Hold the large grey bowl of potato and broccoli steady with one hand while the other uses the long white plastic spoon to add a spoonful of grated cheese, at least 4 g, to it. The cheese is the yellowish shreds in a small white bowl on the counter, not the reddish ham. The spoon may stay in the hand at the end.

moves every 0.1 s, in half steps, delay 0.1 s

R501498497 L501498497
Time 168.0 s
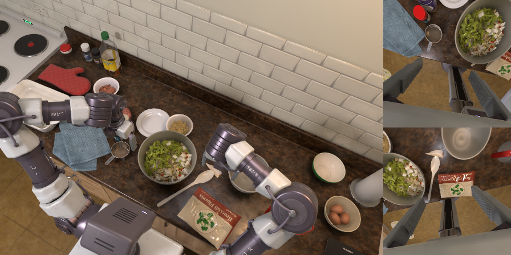C559 R541733345500600500589500454104e572660293 L451736373500600500589500454104e395650343

R500496496 L501496497
R499488496e499490503 L499488498e503488503
R499476496e500476504 L499474496e503476503
R499462498e500464504 L499462496e504462505
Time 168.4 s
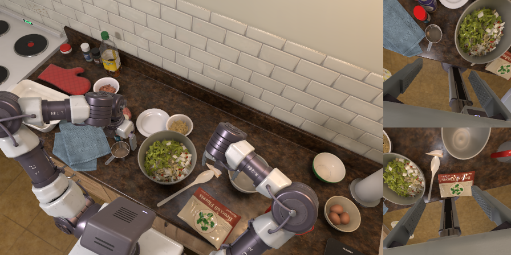C559 R541732345500600500589500454104e572660293 L451734373500600500589500454104e395649343

R501454497e499458503 L500454496e503456503
R500444496e496452500 L501444497e506452498
R500446496e496452500 L501444497e506452498
R501452497e497456503 L500450496e504454500
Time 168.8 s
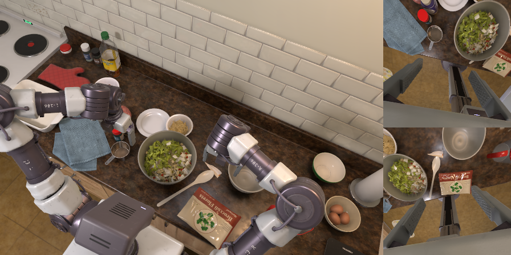C559 R541722345500600500589500454104e572651292 L451724373500600500589500454104e395640343

R499456498e500458504 L500456496e503456503
R499456498e500458504 L499456498e504456505
R499454498e499456503 L499454498e504456505
R500458496e501458502 L501458497e504458505
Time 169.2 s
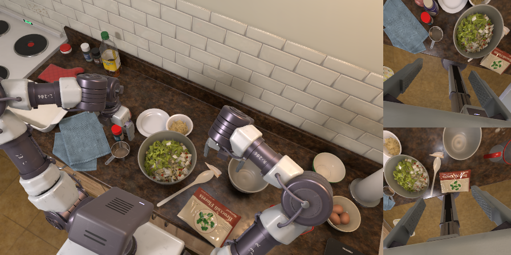C559 R541711345500600500589500454104e572639292 L451714373500600500589500454104e395629343

R500456496e501460502 L500456496e503458503
R500456496e499460503 L500456496e505458502
R501458497e500460504 L500458496e503458503
R499458498e500458504 L501458497e504458505
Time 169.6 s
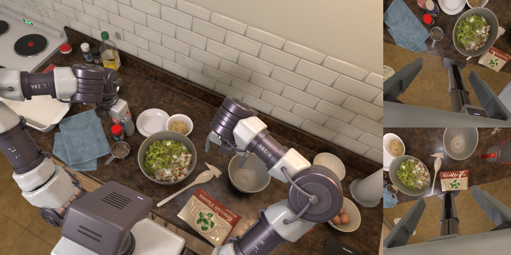C559 R541702345500600500589500454104e572630292 L451705372500600500589500454104e395620342

R499454498e499456503 L499454498e504456505
R499456496e499458503 L499454498e503456503
R500456496e501458502 L499456496e503456503
R500458496e501460504 L500458496e504456505
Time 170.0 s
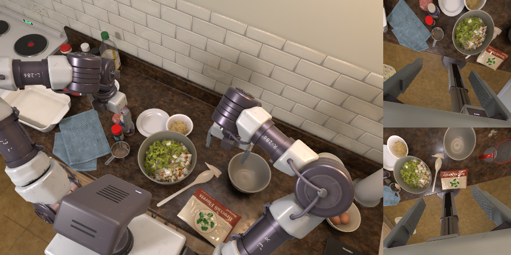C559 R541693345500600500589500454104e572621292 L451696373500600500589500454104e395611342

R500462496e502460506 L500460496e505458507
R500472496e505468507 L500470496e504464511
R501484497e504482505 L501484497e504478509
hold
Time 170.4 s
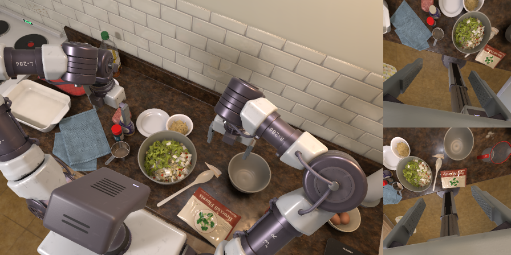C559 R541688345500600500589500454104e572615293 L451690372500600500589500454104e395605343

hold
hold
hold
hold
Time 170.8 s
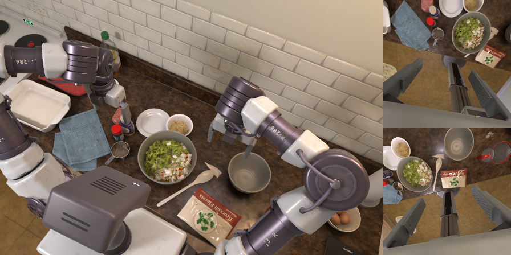C559 R541688345500600500589500454104e573614293 L451690373500600500589500454104e395604344

L497514497500504496495e485520521
L494532502498510490486e466542539
L490554506499516486500e453558544
L487568510499520481483
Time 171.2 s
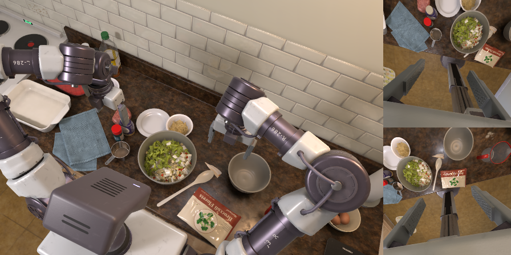C559 R541687345500600500589500454104e572614293 L450696373506600499585494448090e389611349

L486584508499522475500
L485592506498524473481
L486598503500526472500
L486600503502526471483
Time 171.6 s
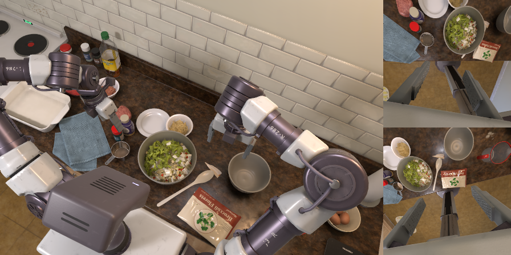C559 R541687345500600500589500454104e572614293 L447715376524597495573479435066e374630356

L490606502505526470500
L489608500505524470483
L491606495508522471500
L493608492511518472487
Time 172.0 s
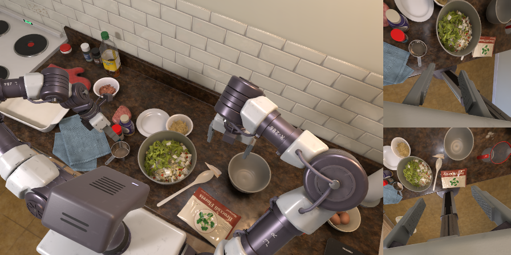C559 R541687345500600500589500454104e572615293 L445735376540591492557468424046e364649357

L495608487515514473500
L498606484518510474494
L504606477523504476500e465602449
L510600470526496479500e472582446
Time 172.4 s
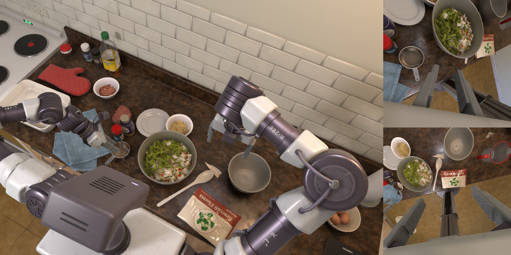C559 R541687345500600500589500454104e573614293 L445760374558581498542468415034e352680348

L518594463531488481500e476600428
L529586459533484485500e480634400
L545578450530484488500
L560568444527486492500
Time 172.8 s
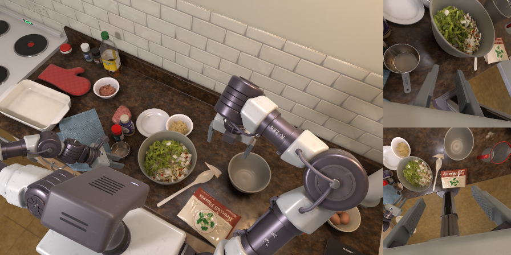C559 R541687345500600500589500454104e573614293 L450779366566572520547481414034e348705329

L573560441522488496500
L582552442519490499500
L589544443513494501500
L591538443510496505500
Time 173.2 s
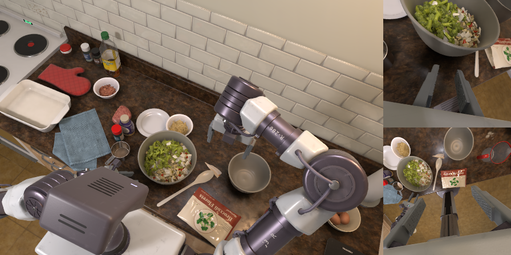C559 R541687345500600500589500454104e573614293 L464790355566568533552490415034e356728309

L592530444509498505500
L593526442507498506500
L586520447505500507500
L574516454503500507500
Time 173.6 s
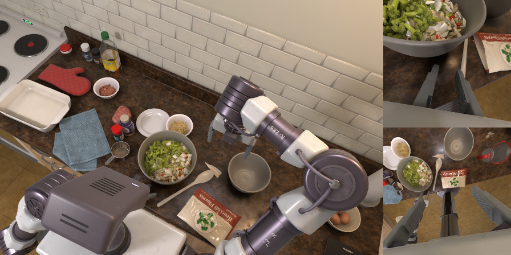C559 R541687345500600500589500454104e572614293 L485797343562569537554497416034e384750282

L556510467503500507500
L539506478
L517504489501500502500
hold
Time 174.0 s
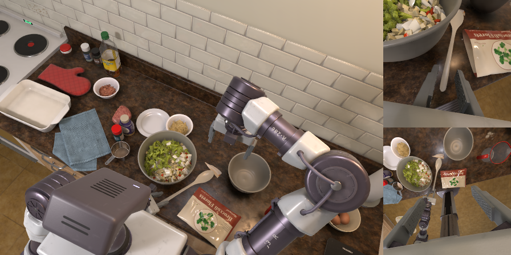C559 R541687345500600500589500454104e572614293 L494799339560570538554500416034e396753272

L497498499
hold
hold
hold
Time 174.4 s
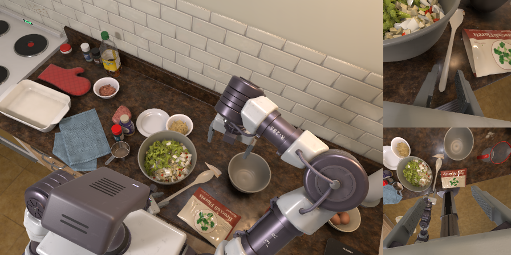C559 R541687345500600500589500454104e572614293 L494799338560571538554500416034e398753271

hold
L499498498
hold
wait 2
L508512503500500500495
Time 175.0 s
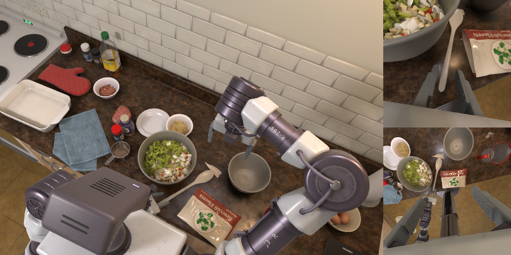C559 R541687345500600500589500454104e572614293 L494799338560571538554500416034e398753271

L517528510500500500492
L521534515
L520532513
L517528510
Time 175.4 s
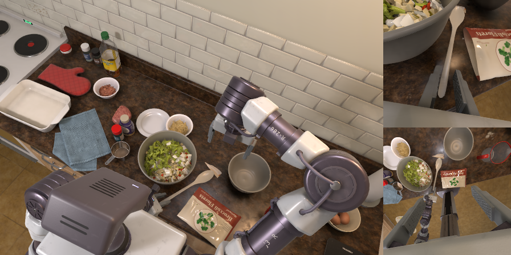C559 R541687345500600500589500454104e572614293 L497803340560571538554500416026e400755273

L514522508500500500473
L508512503
hold
L502502499
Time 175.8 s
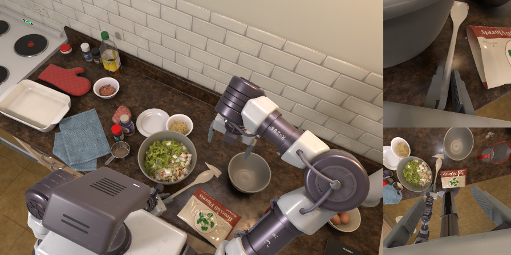C559 R541687345500600500589500454104e572614293 L500808342559571538554500416015e404757275

L499500498
L499490496
L499478492
L499470492
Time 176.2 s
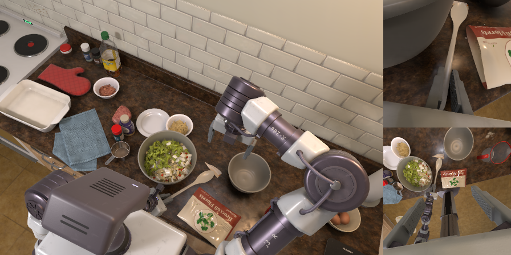C559 R541687345500600500589500454104e572614293 L500808342559571538554500416014e404757275

L499470492
L500480494
hold
hold
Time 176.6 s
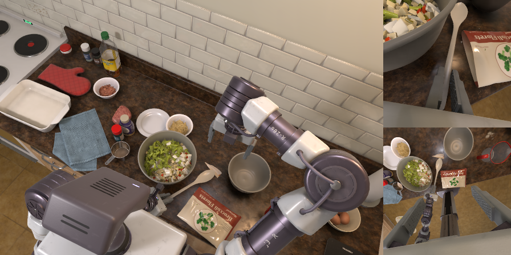C559 R541687345500600500589500454104e572614293 L500802341559571538554500416014e404756273

hold
hold
hold
hold
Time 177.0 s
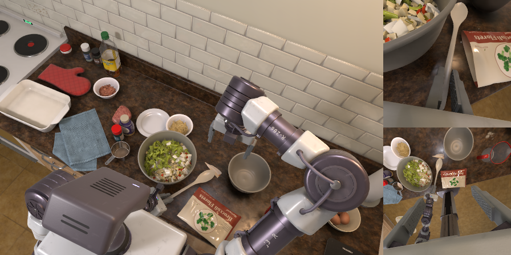C559 R541687345500600500589500454104e572614293 L500802341559571538554500416014e404756273

hold
hold
hold
hold
